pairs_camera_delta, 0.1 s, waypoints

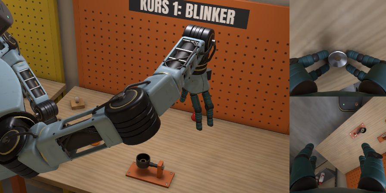R 129 42 1111, -2 84 54, -50 -48 72, 112, tips 19 -66 131, 19 66 131, -19 66 131, -19 -66 131. L -369 237 1580, -3 84 54, 51 48 -72, 37, tips 19 27 111, 19 -27 111, -19 -27 111, -19 27 111. Base. Camera 1067, 2 -84 -55

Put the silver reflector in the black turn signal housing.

R: position x=+1 y=+0 z=-1 rotation rx=+0.1 ry=+0.0 rz=+0.0 | L: position x=+0 y=+0 z=+0 rotation rx=+0.1 ry=+0.1 rz=-0.1 grip=-10 thumb thumb_x=+0 thumb_y=-7 thumb_z=-2 index index_x=+0 index_y=+7 index_z=-2 middle middle_x=+0 middle_y=+7 middle_z=-2 ring ring_x=+0 ring_y=-7 ring_z=-2 | base forward=+0 left=+0 turn_left=+0.0
